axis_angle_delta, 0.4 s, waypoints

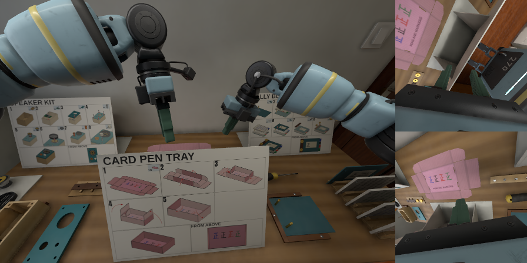R 588 -131 979, 0 35 -94, 2 -94 -35, 0. L 460 54 1079, -40 -12 -91, -86 -31 41, 44. Base. Camera 213 -4 1282, 78 -4 -63, -5 -100 0

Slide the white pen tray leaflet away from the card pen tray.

right position: 0.0 0.0 -0.1; rotation: -0.26 -0.45 -0.85 0.1; gripper: 0.0
left position: -0.9 -3.7 -1.2; rotation: -0.41 0.25 -0.87 15.4; gripper: 3.8
base: 0.0 0.0 0.0
